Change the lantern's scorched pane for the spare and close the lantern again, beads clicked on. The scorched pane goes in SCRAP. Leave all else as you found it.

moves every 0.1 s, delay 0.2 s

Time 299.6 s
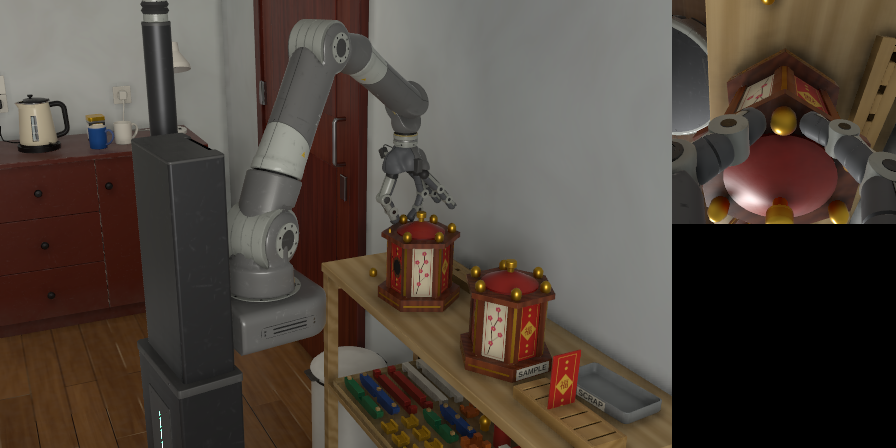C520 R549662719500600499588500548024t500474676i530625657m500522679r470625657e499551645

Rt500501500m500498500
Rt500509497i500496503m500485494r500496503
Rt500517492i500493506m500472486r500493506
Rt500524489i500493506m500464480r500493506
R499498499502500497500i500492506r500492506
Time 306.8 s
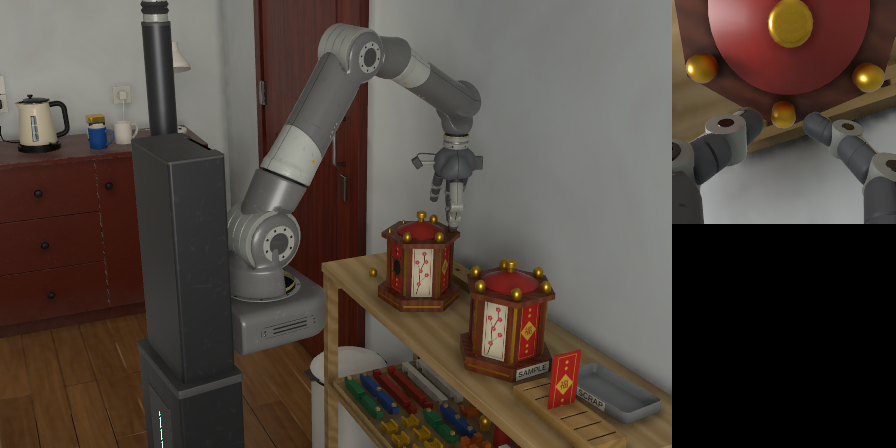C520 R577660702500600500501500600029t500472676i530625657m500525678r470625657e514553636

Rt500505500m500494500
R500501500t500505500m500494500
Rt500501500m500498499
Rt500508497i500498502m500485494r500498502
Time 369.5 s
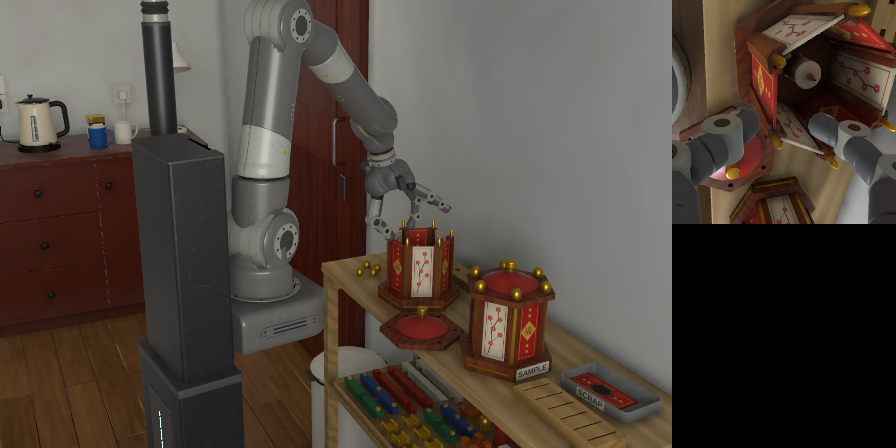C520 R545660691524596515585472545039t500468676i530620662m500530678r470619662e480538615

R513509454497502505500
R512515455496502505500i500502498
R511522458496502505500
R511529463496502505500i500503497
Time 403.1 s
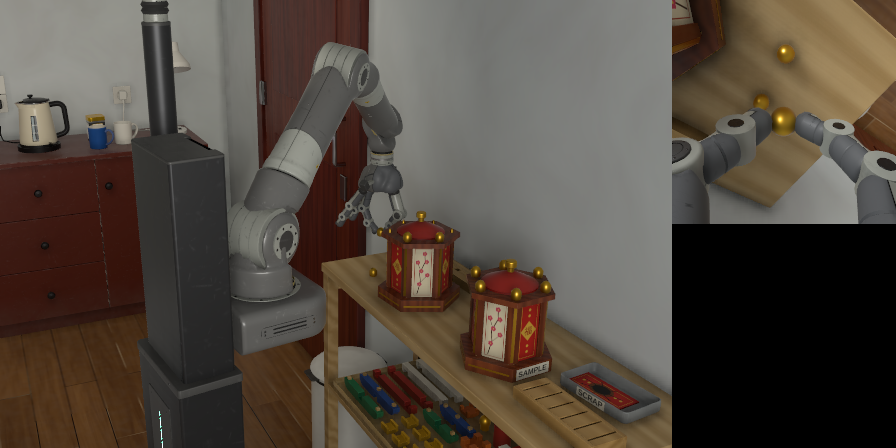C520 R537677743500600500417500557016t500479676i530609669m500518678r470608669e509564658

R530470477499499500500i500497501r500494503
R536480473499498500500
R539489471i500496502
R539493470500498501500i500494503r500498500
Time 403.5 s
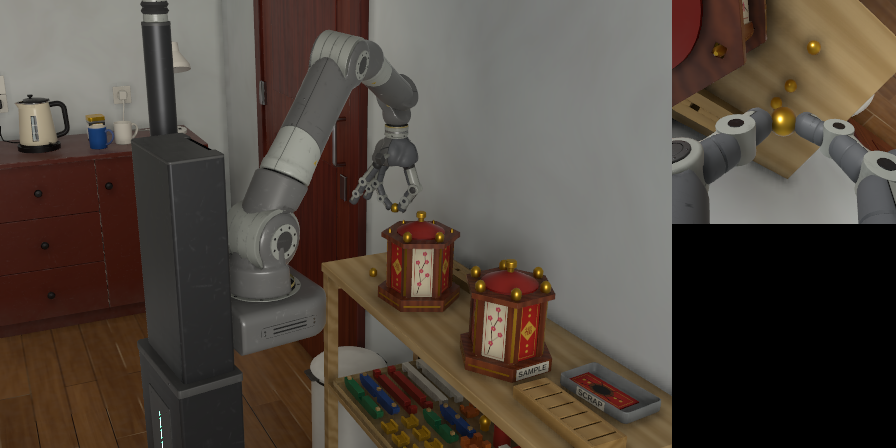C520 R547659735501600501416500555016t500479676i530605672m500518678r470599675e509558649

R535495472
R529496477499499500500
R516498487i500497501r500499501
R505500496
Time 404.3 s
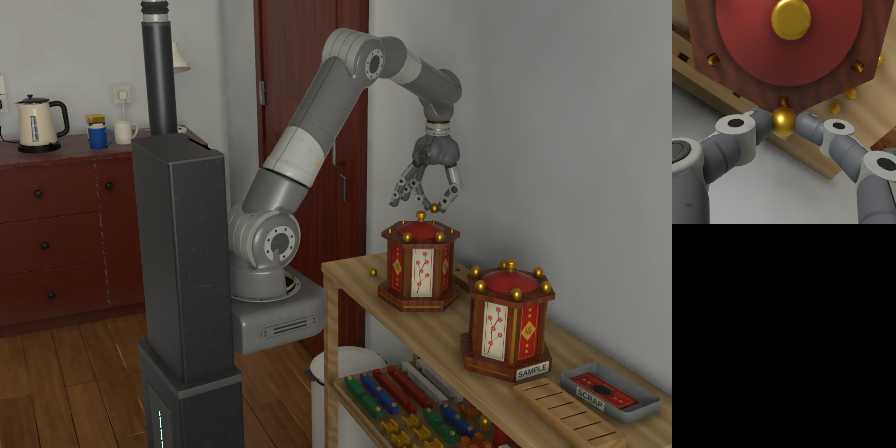C520 R568655718500600500414500552016t500479676i530595676m500518678r470595677e515556641

R499517500t500524489i500503499m500464481r500503498
R500513500i500500501r500501500
R500512499i500497501r500498501
R500513499
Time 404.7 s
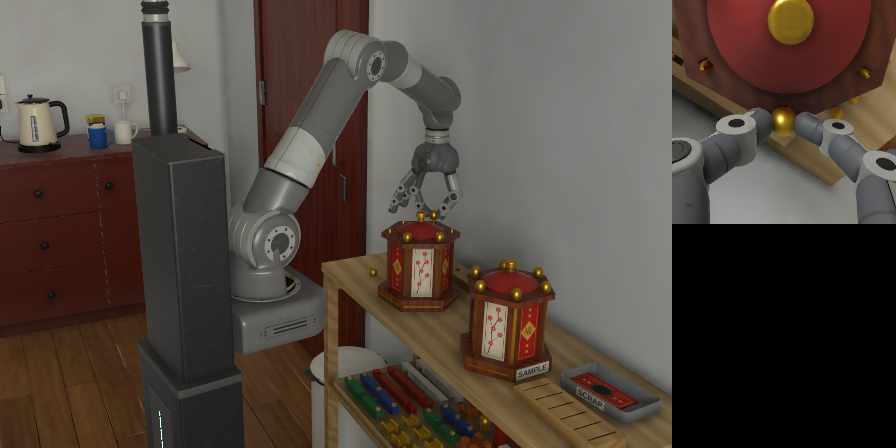C520 R568660719500600500414500552014t500480675i530598674m500517678r470598675e516557642

R500510499i500498501r500497501
R500508500
R500502500
R500497499
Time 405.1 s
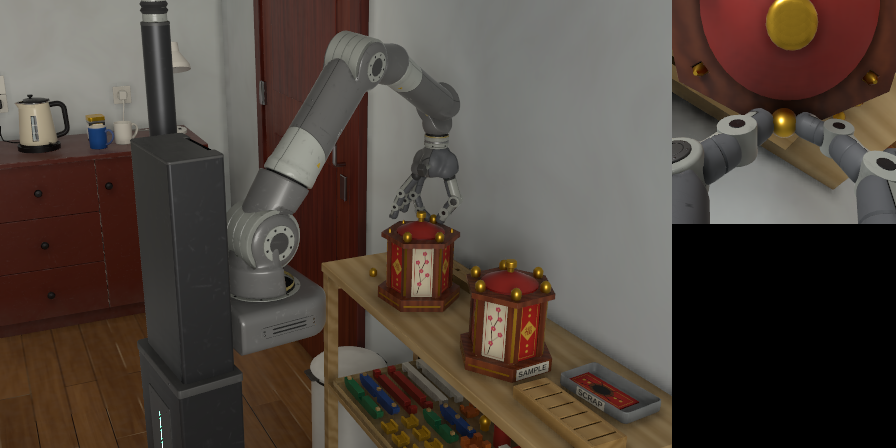C520 R568663718500600500414500552014t500480675i530595676m500518677r470596676e517558642

R500496499
hold
hold
hold
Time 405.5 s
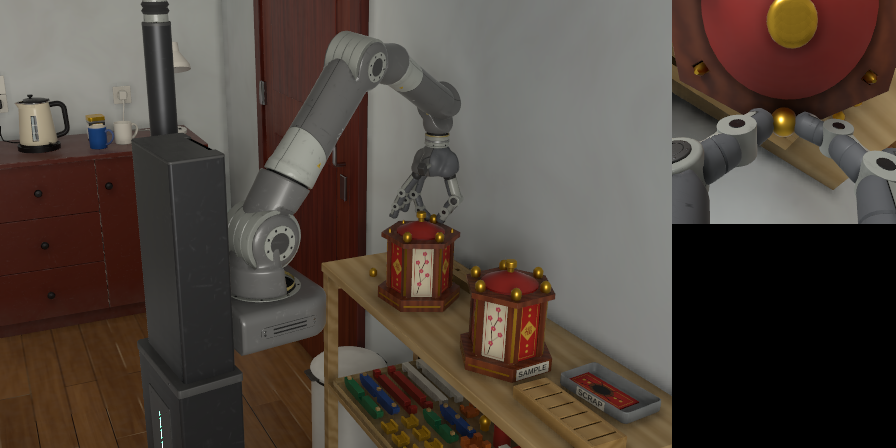C520 R568662718500600500414500552014t500480675i530595676m500518677r470595676e516558642

R500500500t500518492m500472487
R500501500t500506498m500490497
Rt500499500m500501500
Rt500498500m500502500
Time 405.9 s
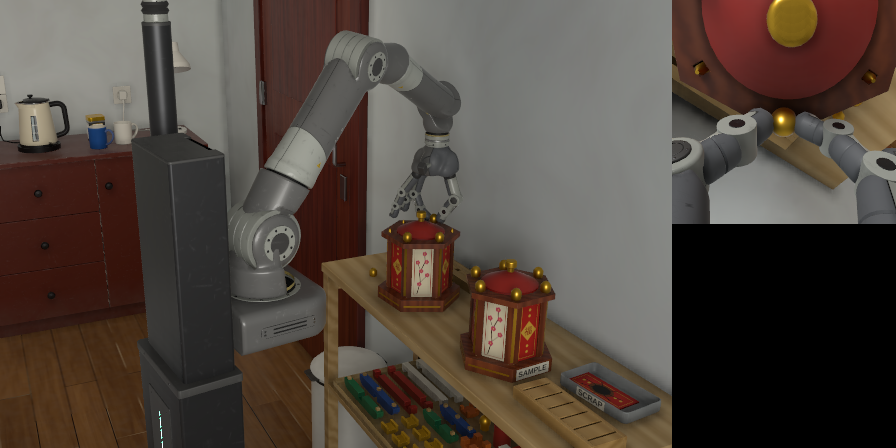C520 R568662718500600500414500552014t500480675i530595676m500518677r470595676e516558642

Rt500497500m500503500
R500499500t500496500m500503500
Rt500490500i500514492m500510500r500514493
R500497500i500520488r500520489
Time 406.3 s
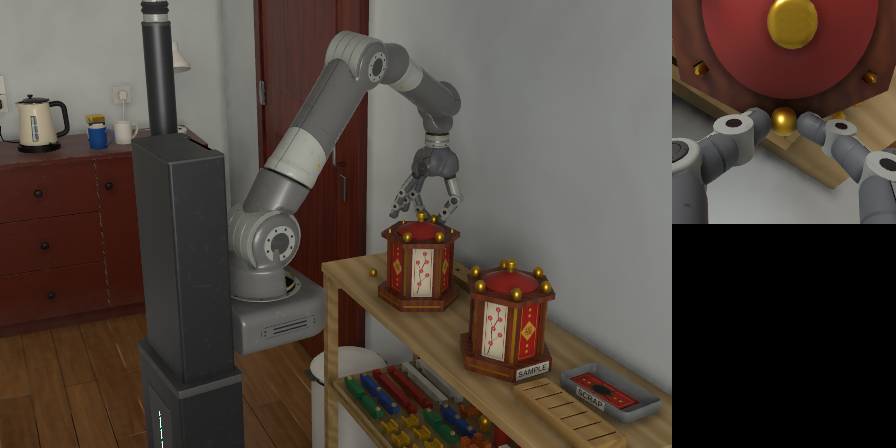C520 R568662718500600500414500552020t500477676i530595676m500521678r470595676e517558642

R500489500i500520487r500522486
R499481501500501500500i500515489r500516489
R497474508500507500500i500511492r500511491
R494474517500514500500
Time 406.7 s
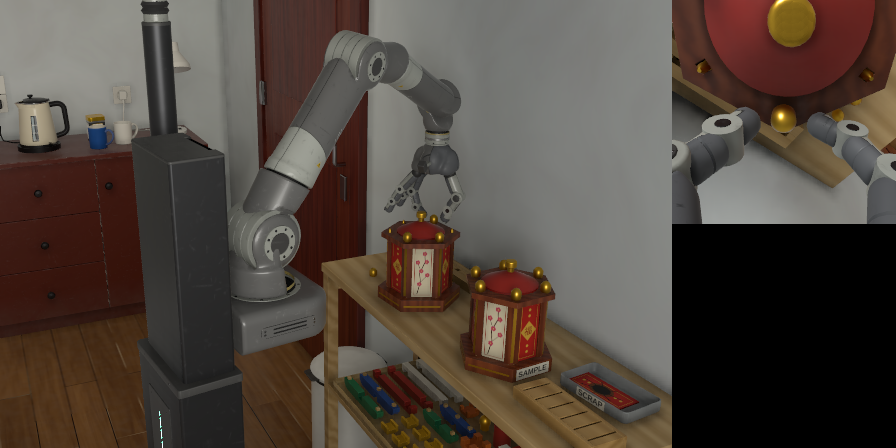C520 R568660718500600500414500552038t500469676i530612666m500529678r470613666e516557642

R491493526500518500500i500504497r500503497
R488515532500518500500r500502498
R488528534500518500500e498518529
R489531531500518499500e498518528
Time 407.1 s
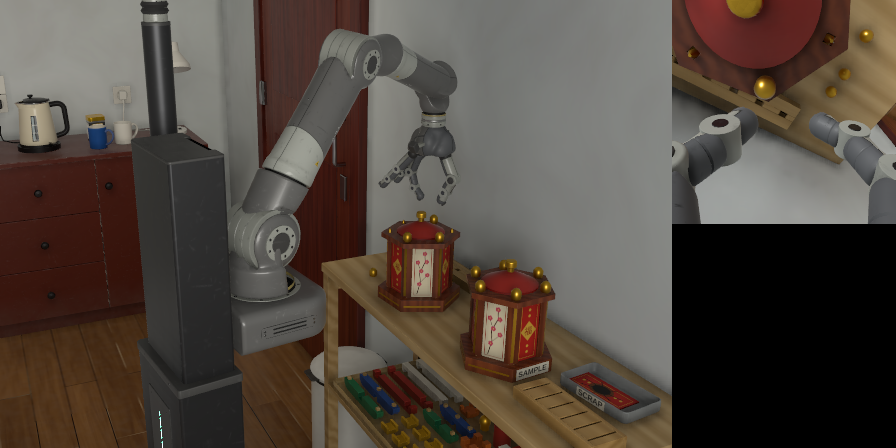C520 R566651725500600500425500566040t500467676i530624658m500530678r470623658e514558645

R489534527500518499500
R491537524501518500500
R493539522501518500500
R493540519501518500500
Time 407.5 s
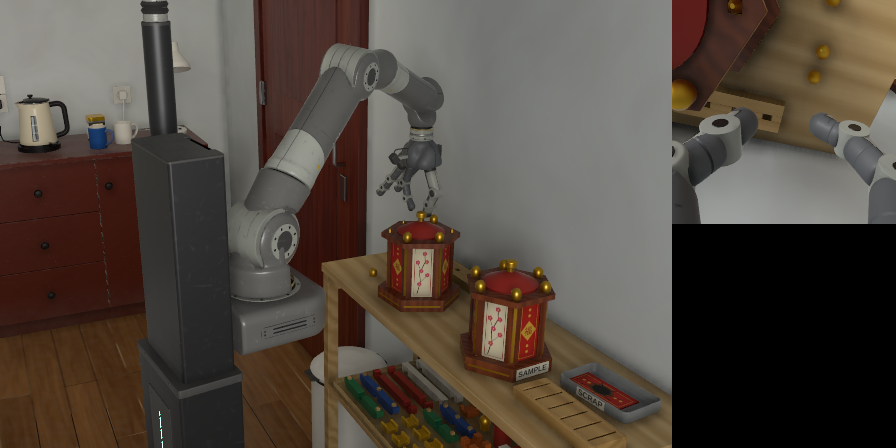C520 R560665739500600499447501585040t500467676i530624657m500530678r470624657e514566657

R494542515501518499500
R496544510501518499500
R498542507501517500500
R499538503501515500500
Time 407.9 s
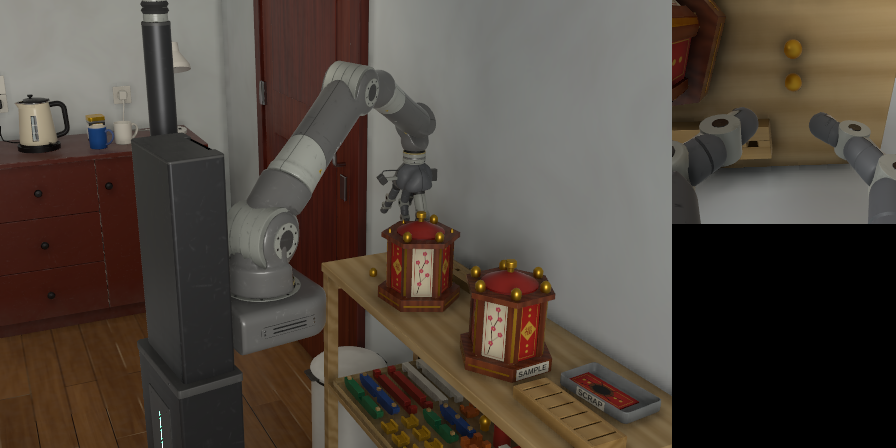C520 R558680747500600499469500595040t500467676i530624657m500530678r470624657e515576667

R500523501501509500500
hold
hold
hold
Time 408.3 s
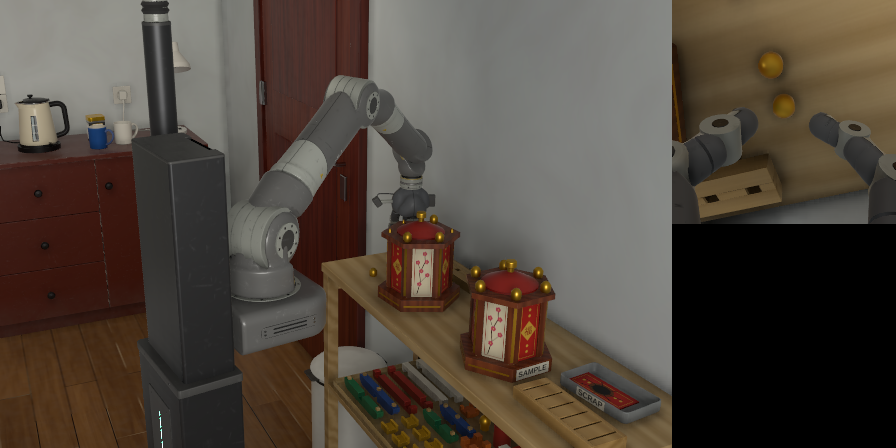C520 R557697750500600499493500600040t500467676i530624657m500530678r470624657e515584672

R500510500t500504500m500496500
R500519500m500495500
R501518500t500504500m500495500
R501510500t500504500m500495500
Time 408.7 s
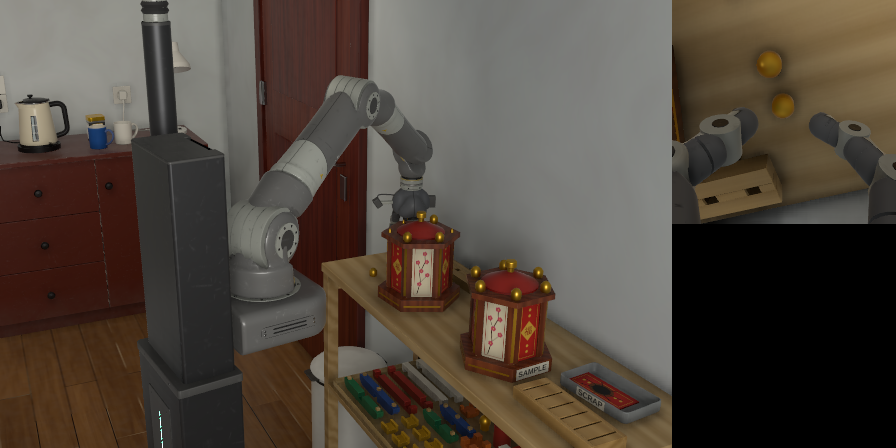C520 R557698750500600500494500600040t500467676i530624657m500530678r470624657e516584672

R500504499t500504500m500495500
R500502499t500504500m500495500
Rt500504500m500495500
R500500500t500504500m500495500
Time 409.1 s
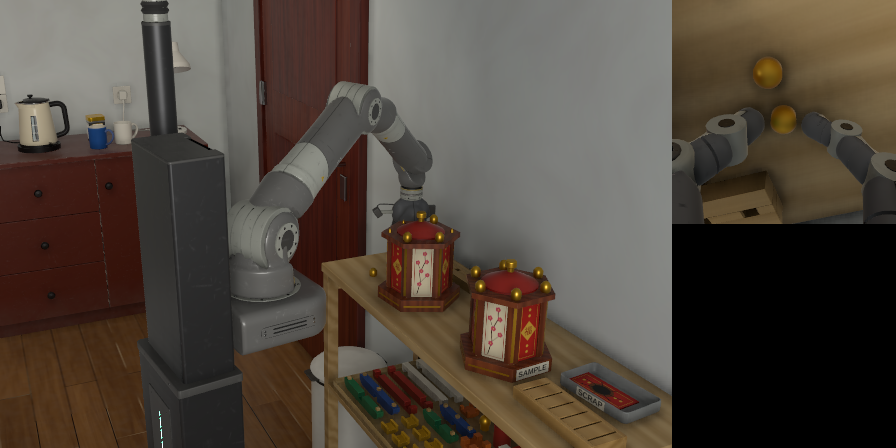C520 R557705750500600500494500600027t500473676i530624657m500523678r470624657e517587674

Rt500504500m500495500
R500498500t500504500m500495500
R500494500t500501500m500497499
R500486500t500503499i500498501m500493497r500497503
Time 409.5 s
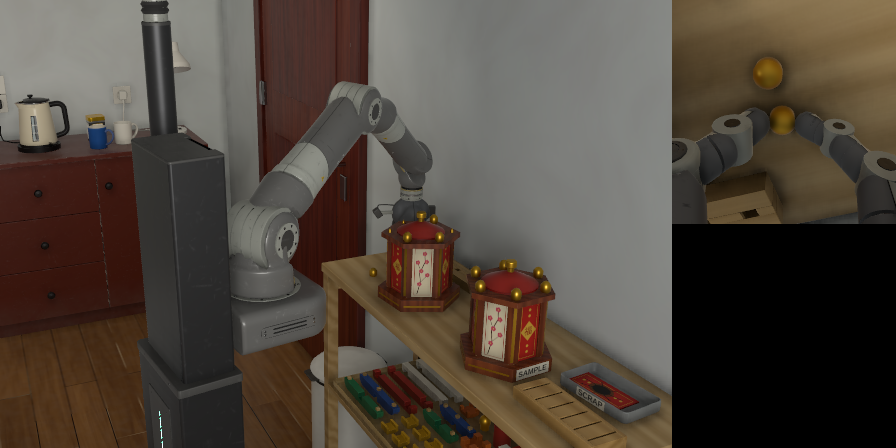C520 R557705750500600500494500600019t500477676i530624657m500519678r470624657e517587674

R500470499t500506498i500494505m500489495r500494505
R500455498500501500500t500507497i500493506m500489495r500493506
R501447497t500508497i500492506m500489496r500492506
R502446495499502500500i500492506r500492506
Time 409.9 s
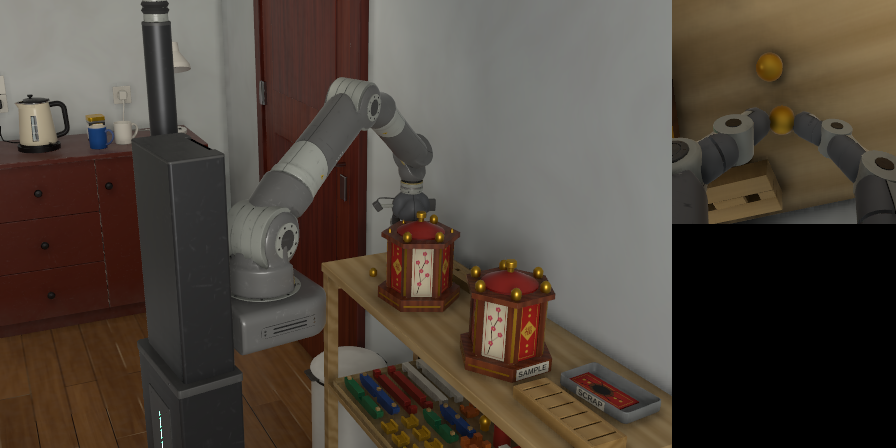C520 R557700750500600500494500600016t500477676i530622659m500517678r470623658e516583672

R504447493i500492506r500492506
R504448490i500492505m500489496r500492505
R506449485500501500500i500492505r500492505
R509452479500502500500i500493504r500492505
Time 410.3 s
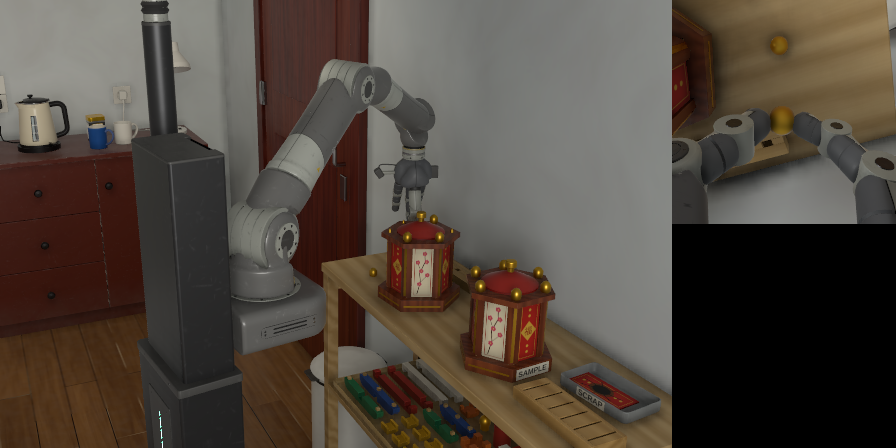C520 R558677748500600500496500600015t500478676i530613666m500516678r470614666e512573666

R513460470499502501500i500493504r500492505
R517470462i500494503r500491504
R519486455499501501500
R521500451500502500500i500496502r500495502
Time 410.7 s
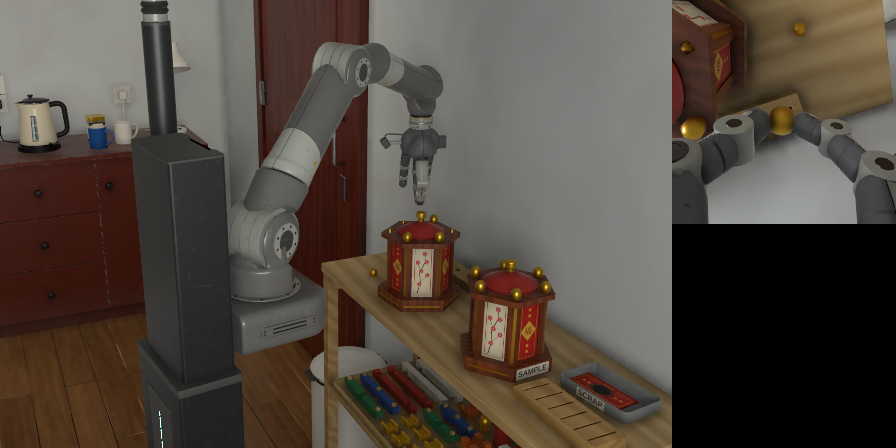C520 R562654738501600501498499600015t500478676i530603672m500516678r470603673e510563656

R521508451i500496502
R521509452499501500500
R519509456499501500500
R516508463499502500500
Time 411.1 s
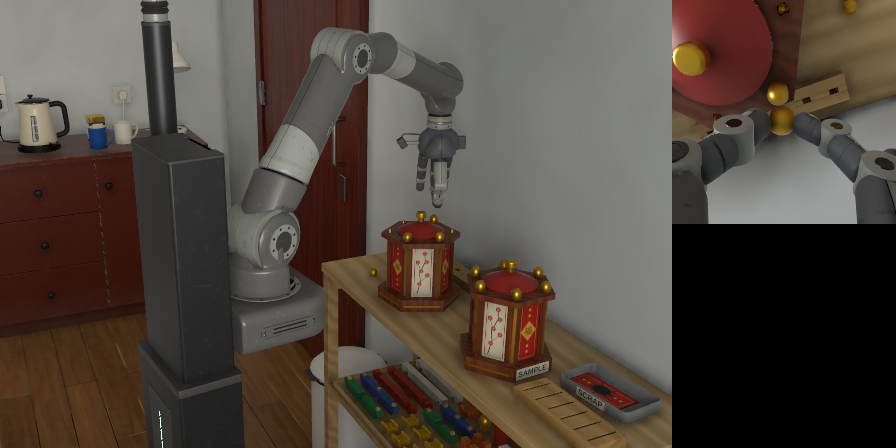C520 R571651717500600501500499600015t500478676i530598675m500516678r470595676e510555644

R509504479
hold
hold
hold
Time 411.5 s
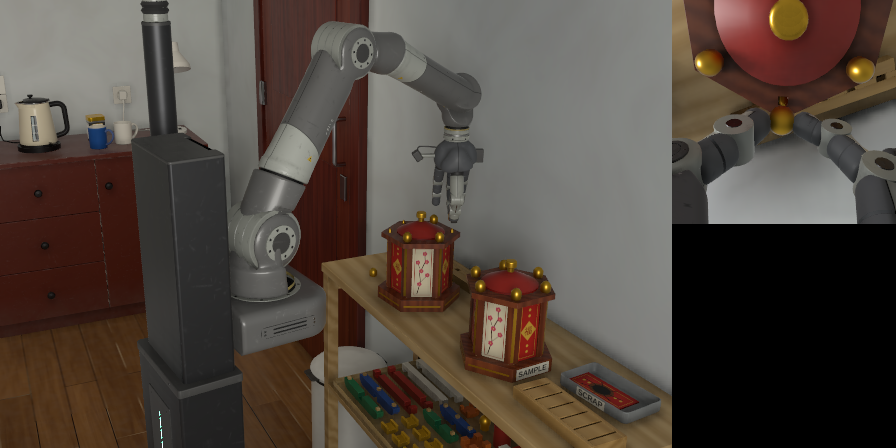C520 R578655702500600500502500600015t500478676i530596676m500516678r470595676e510552637

hold
R500509501t500514495i500502498m500480492r500503499
R500517502t500522491i500503498m500469485r500504498
R501517501t500524489i500501499m500465482r500502499
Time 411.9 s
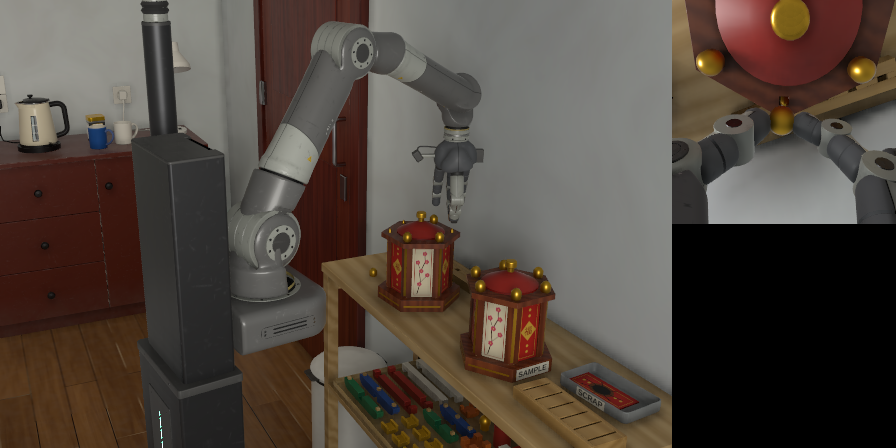C520 R577655702500600500502500600015t500478676i530596676m500516678r470595676e510552637

R501512500t500524489i500499501r500499500
R500512500i500498501r500498501
R500513500i500498501r500498501
R499511500i500498501m500465482r500498501
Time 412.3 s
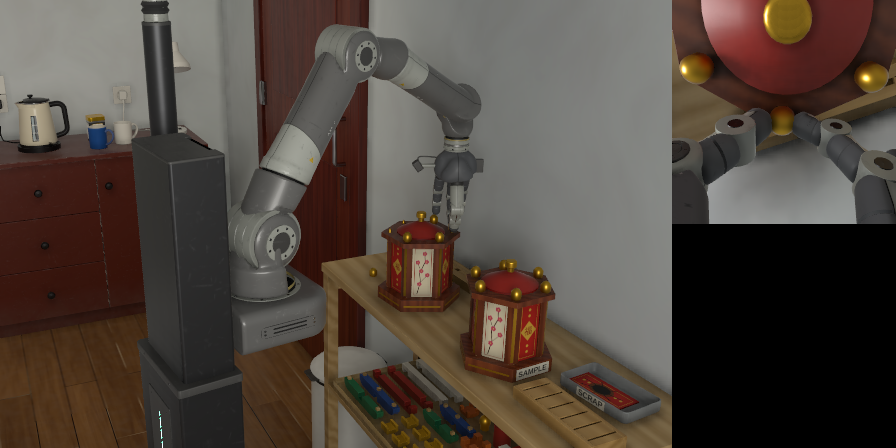C520 R578661702500600500502500600013t500479675i530597675m500516677r470597675e512554639

R499509500
R500503500
R500497500
R500496500
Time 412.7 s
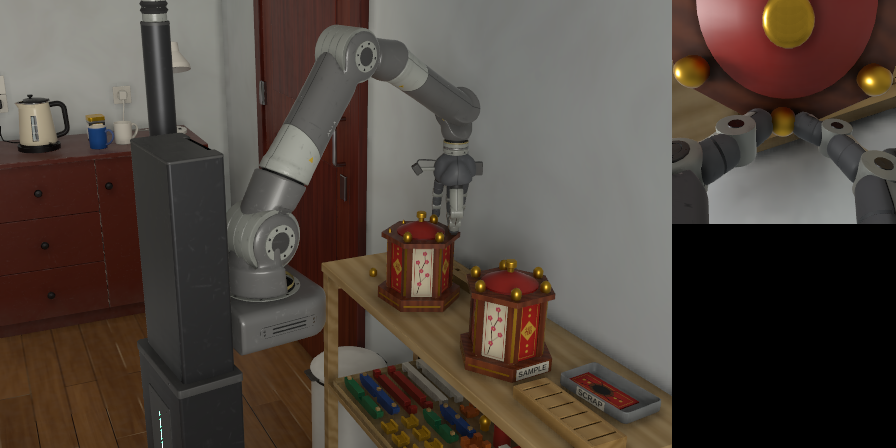C520 R578663702501600500502500600013t500480675i530595676m500516677r470595676e513554639

Rm500464480
hold
hold
R500500500t500517493m500472487
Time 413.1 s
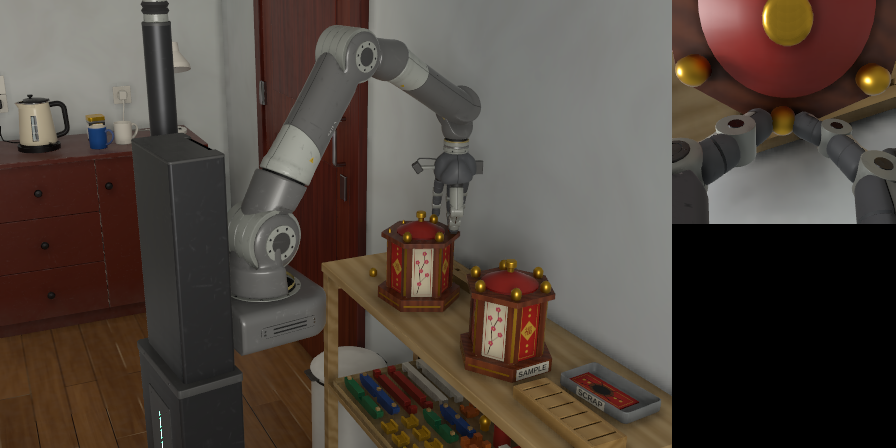C520 R578662702500600500502500600013t500480675i530595676m500516678r470595676e512554639

R500501500t500506498m500490496
Rt500499500m500501500
Rt500498500m500502500
Rt500497500m500503500
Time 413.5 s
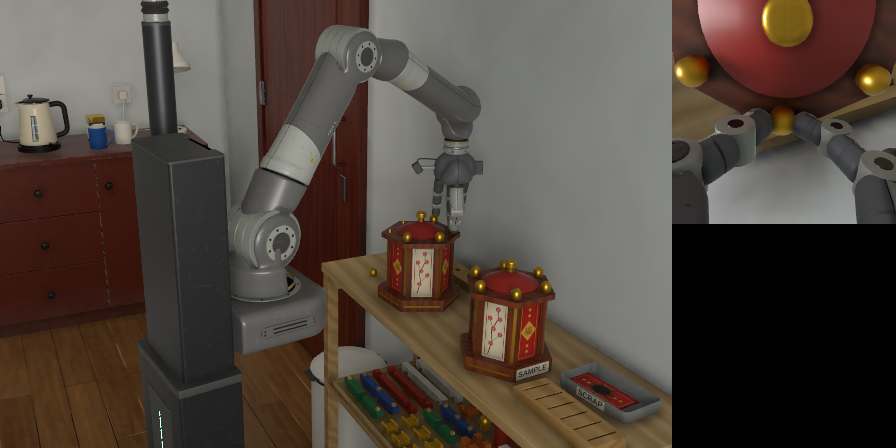C520 R578662703500600500502500600014t500479675i530595676m500516678r470595676e512554639

R500499499t500496500m500503500
Rt500488500i500515492m500512500r500514493
R500497500t500491500i500520489r500520489
R500490500t500495500i500519488m500508500r500520488
R498481502t500499500i500515489r500515489
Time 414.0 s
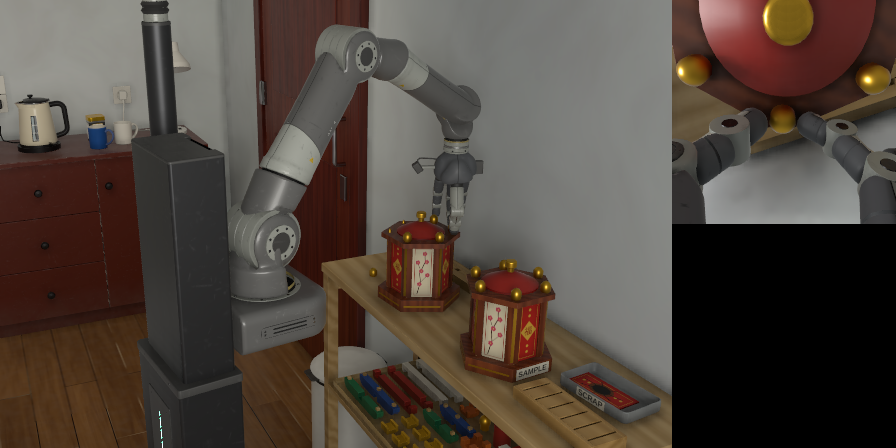C520 R578662702500600500502500600026t500473675i530598675m500523678r470598675e512554639

R492474511500505500500i500511491r500511491
R485474521500510500500i500508494
R478484532500512500500
R473495540500513500500i500502498r500502498
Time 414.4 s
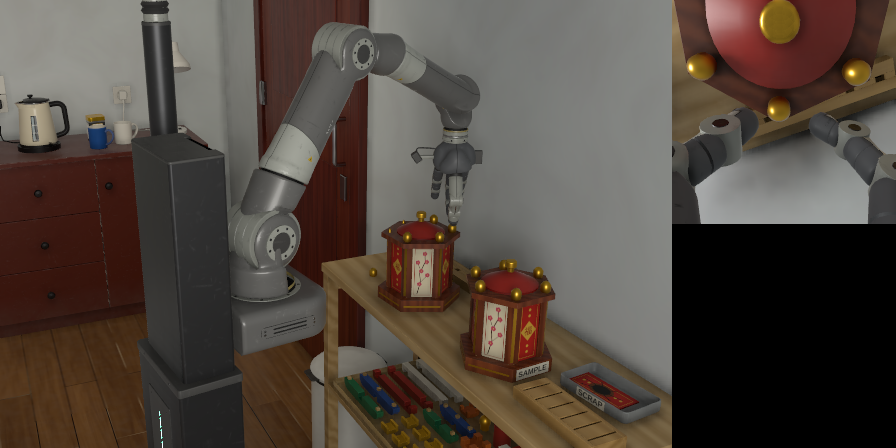C520 R576654704500600500505500600039t500468675i530620661m500530678r470620661e510552638

R471503542500513500500e491509524
R470508542500513500500
R472515540500513500500
R475523537501513500500
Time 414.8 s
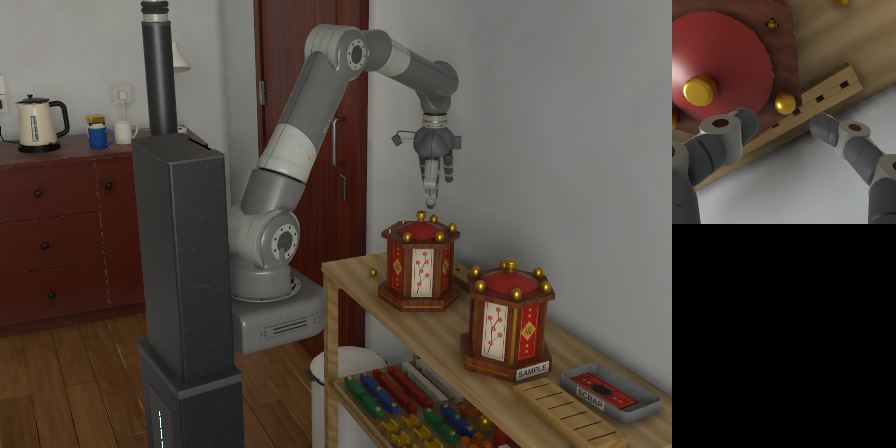C520 R567650718500600500522500597040t500468675i530624658m500530678r470624657e506554646

R478532532501513500500
R481538526501513500500
R486545520501513500500
R490548515501513500500
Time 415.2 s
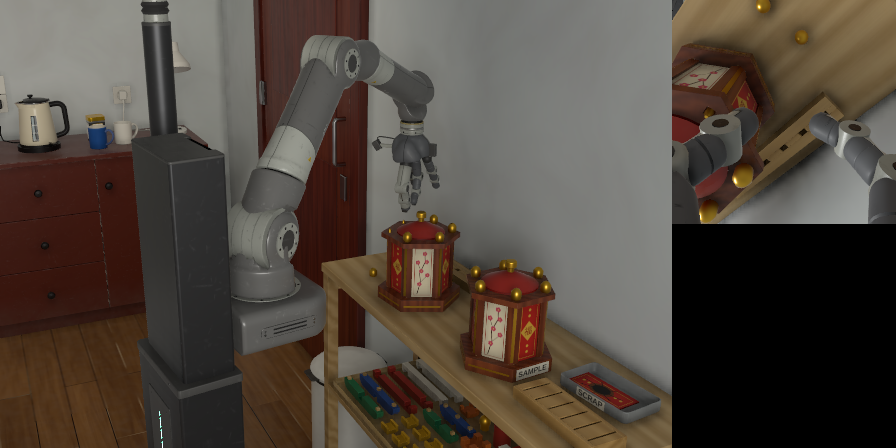C520 R554660737500600500544500590040t500468675i530625657m500531678r470624657e504561657

R493550510501513500500
R496550506501513500500
R498547503501512500500
R499541501501510500500
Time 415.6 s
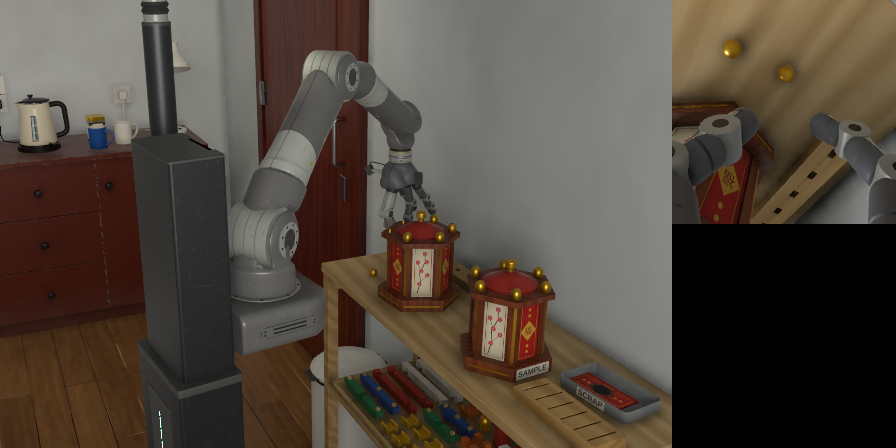C520 R548681745500600500562500579040t500468675i530625657m500531678r470624657e504570667

R499523500501506500500
R500506499
R501499499
hold
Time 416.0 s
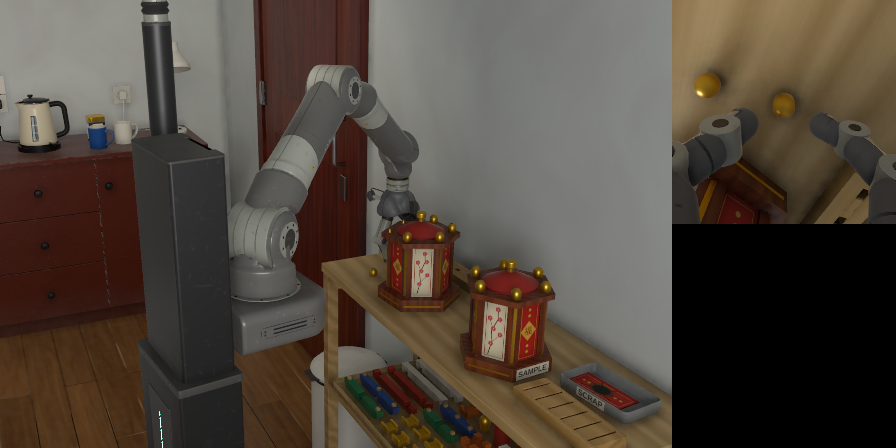C520 R547698746500600500573500569040t500468675i530625657m500531678r470624657e506577673

hold
hold
R500509500t500504501m500495500
R499518500
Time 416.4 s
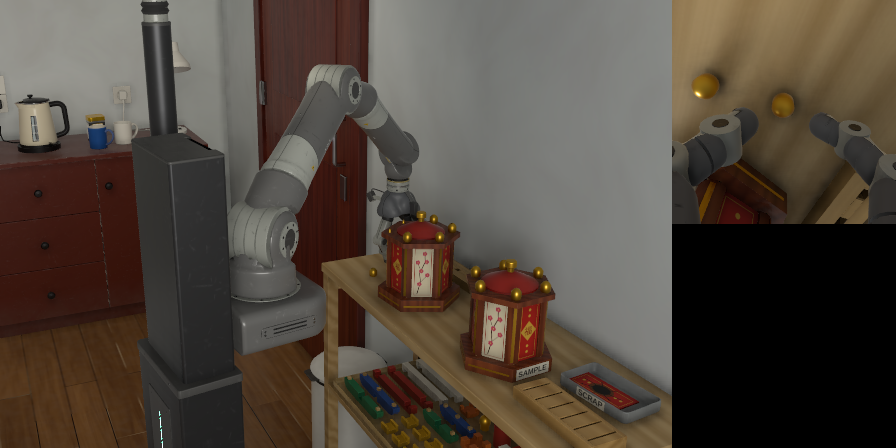C520 R548698746500600500573500569040t500468675i530625657m500531678r470624657e506577672

R499518500t500504500m500495500
R500511500t500506500m500495500
R500504500t500506500m500495500
R500502500m500495500
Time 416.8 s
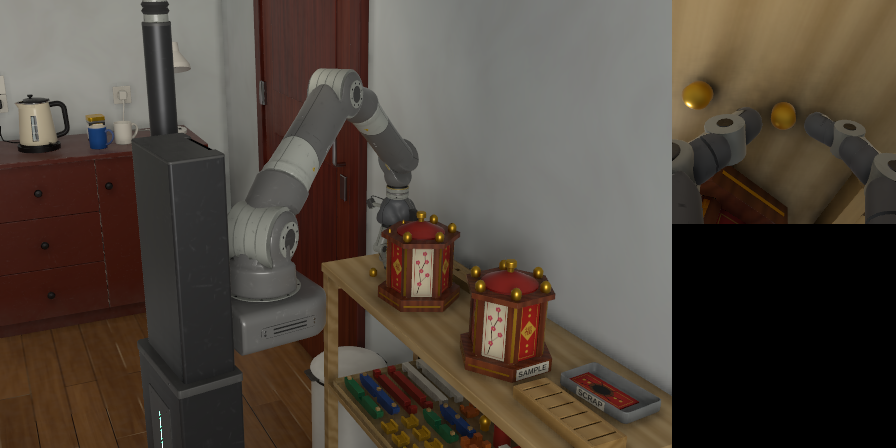C520 R547704746500600500573500569032t500471676i530625657m500526678r470624657e507580674

Rt500505500m500495500
Rt500506500m500495500
Rm500495500
R500499499t500502499i500500501m500496499
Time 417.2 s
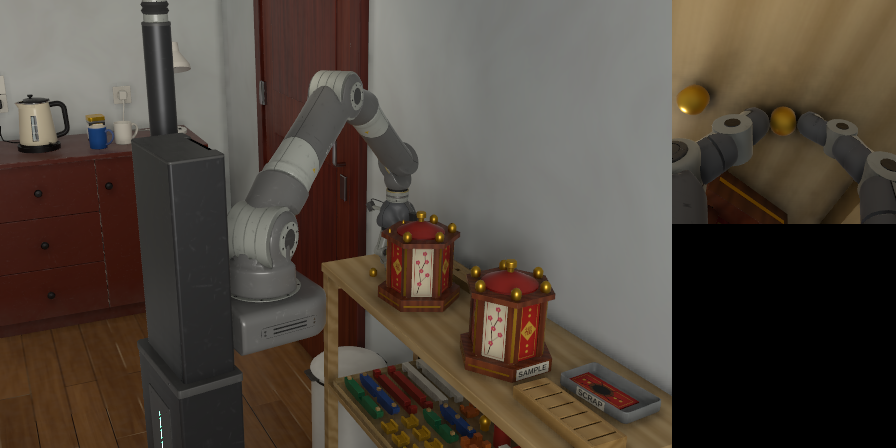C520 R547705746500600500573500569020t500477676i530625657m500520678r470624657e507580675

R500494499t500504498i500496504m500492497r500496503
R500486500t500507497i500493506m500487495r500493506
R500472500499502500500i500493506m500488495r500492506
R500459500499504500500t500508497i500492506m500487495r500492506
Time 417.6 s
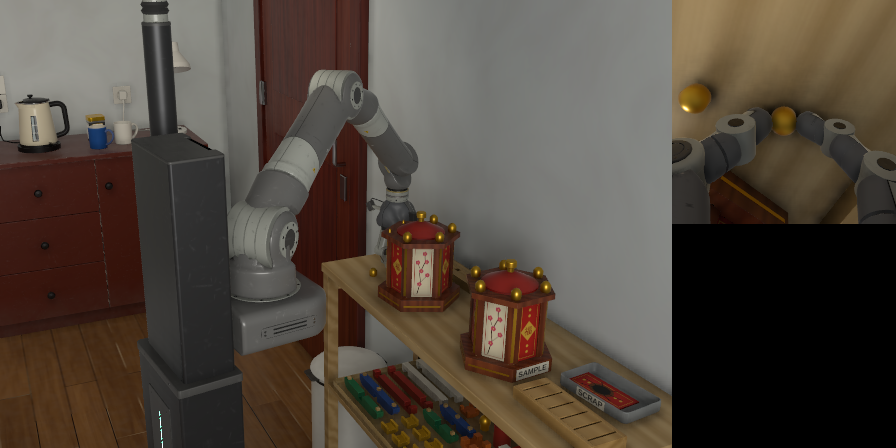C520 R547704746500600500573500569017t500478676i530624657m500519679r470623658e507580674

R500450499500505500500i500492506r500492506
R501447497500506500500i500492506r500492505
R501447494500506500500t500508497i500492505r500492505
R500449490499506500500i500492505r500492505
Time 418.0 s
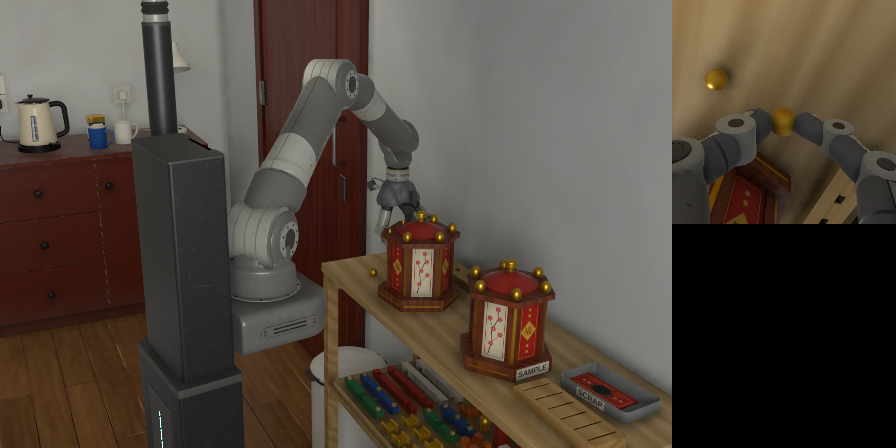C520 R547688746500600500576500565016t500479676i530614665m500518678r470614665e504572670

R501452483499506500500i500492505r500493504
R502456476500506501500i500492504r500493504
R503465464499506501500r500493504
R503477456499505500500
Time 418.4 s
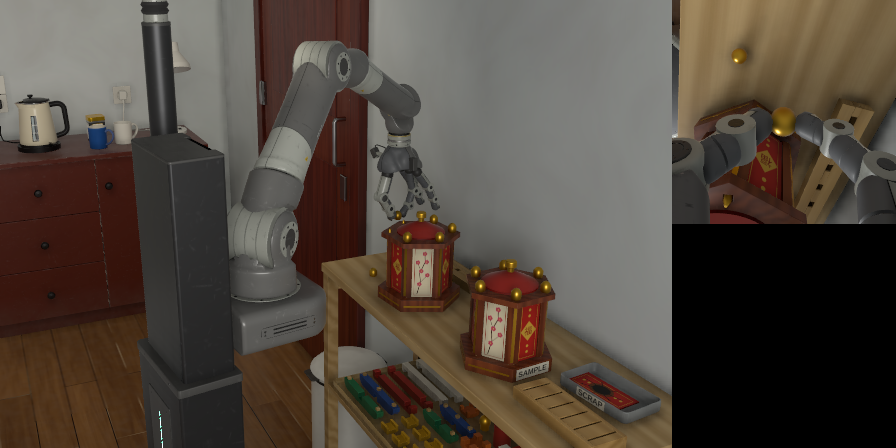C520 R548665741501600500582499558016t500479676i530605672m500518678r470604671e499562661

R503491458499505500500i500495502r500494503
R503501465499505501500
R502503480
R501501494
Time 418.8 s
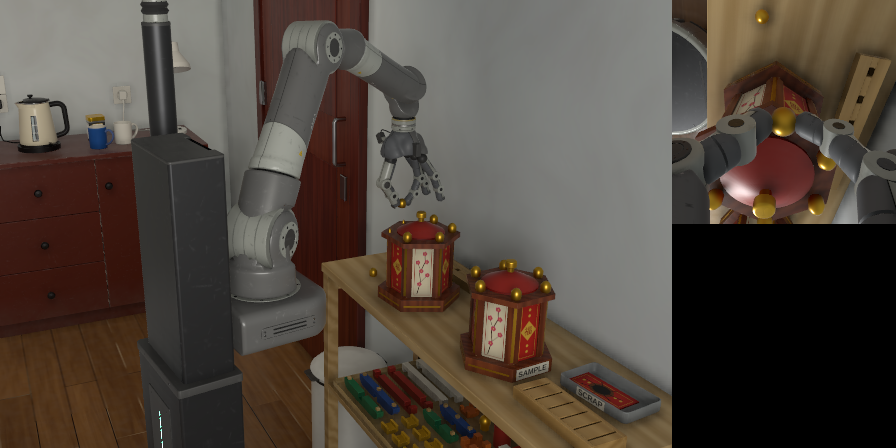C520 R549654726501600501586499551016t500479676i530599674m500518678r470598675e495551648

hold
hold
hold
hold
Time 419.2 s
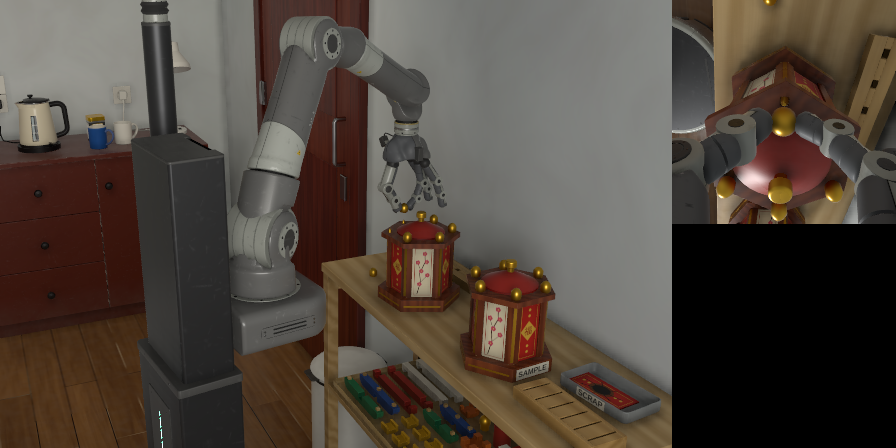C520 R549655719500600500588500548016t500479676i530595676m500518678r470595676e495550645

R499508500t500514495i500503499m500479491r500504498
R500516500t500522491i500504498m500467484
R500517501t500524489i500502499m500464481r500502499
R500513500t500524489i500499500m500464481r500499501
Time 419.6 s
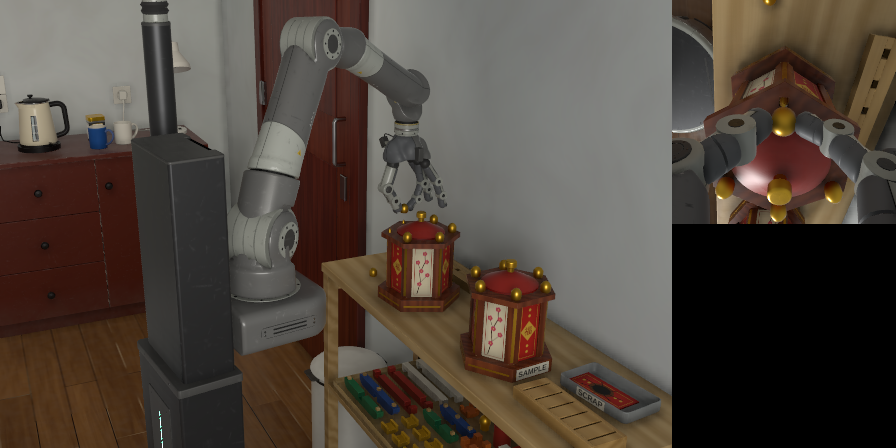C520 R550655719500600500588500548016t500479676i530595676m500518678r470595676e495550645

R499513499i500497501r500498501
R500513500r500498501
R500511500t500521491i500498501m500467484r500498501
R500508499500500500500t500523489m500464481
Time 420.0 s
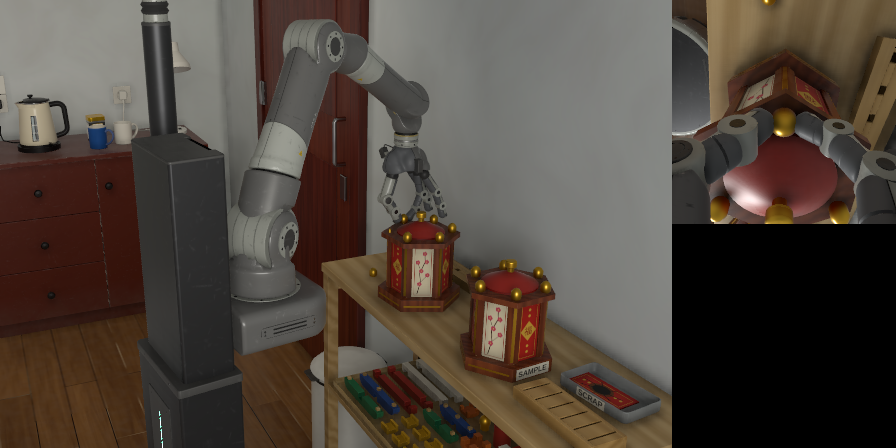C520 R549662719500600500588501548014t500480675i530597675m500518678r470597675e496552647

R500502499
R500497499
R500496500
Rt500521491m500467483r500499500
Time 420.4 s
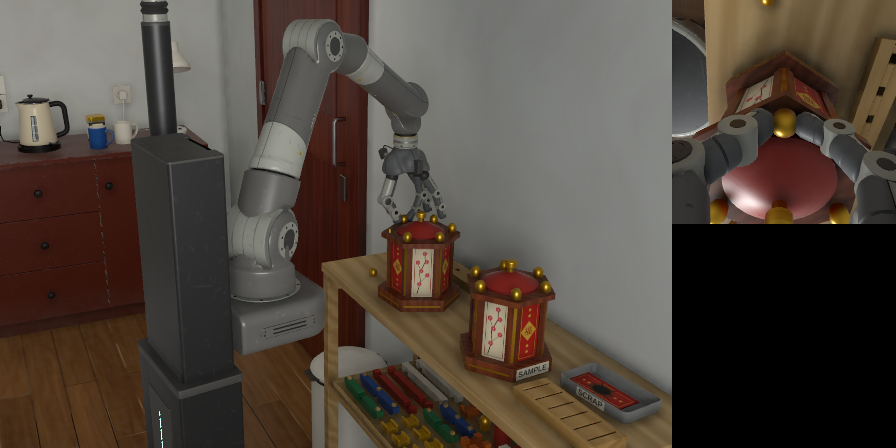C520 R549662719500600500587500548014t500481675i530594676m500518678r470595676e496551647

Rt500517493i500499501m500472487
Rt500520492m500468485
Rt500516494i500499500m500474489
R500500500t500506498i500500499m500491497
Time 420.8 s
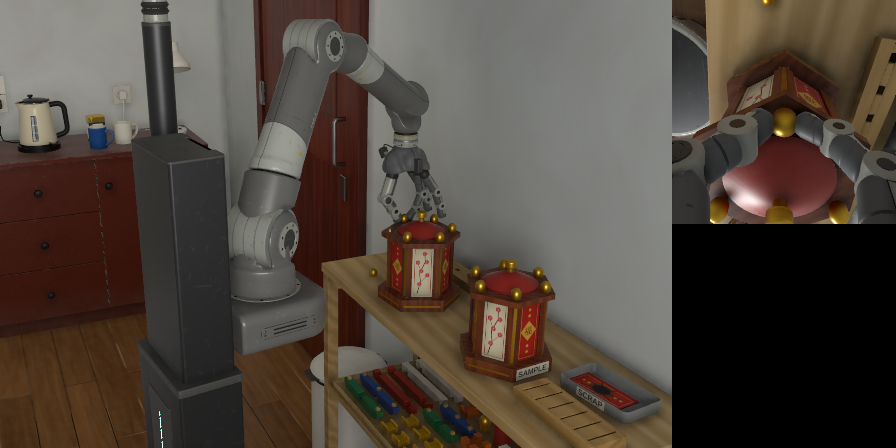C520 R549662719500600500587500548014t500480675i530594676m500518678r470594676e496551647

R500501500t500499500i500501499m500501500
Rt500498500m500502500
Rt500497499m500503499
Rt500496499m500503499
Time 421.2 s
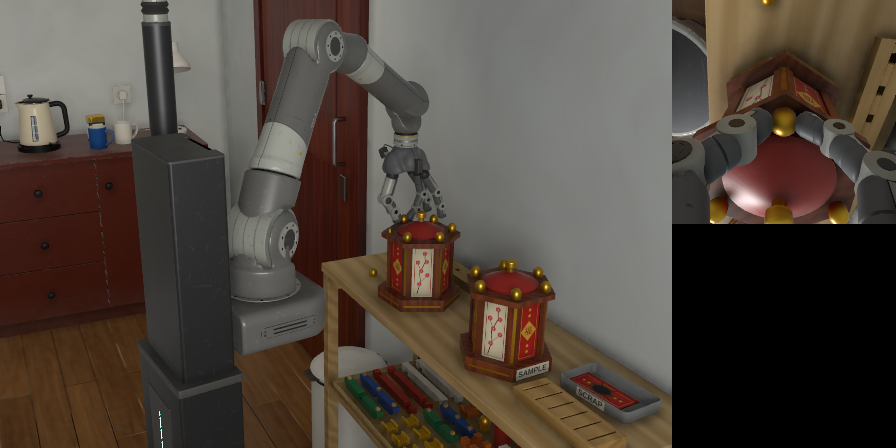C520 R549662719500600500587500548016t500479676i530593676m500519678r470594676e496551647

Rt500489500i500515493m500510500r500514493
R500499499t500491500i500520489r500517491
R500497499r500521488
R500489500t500497500i500516489r500518488
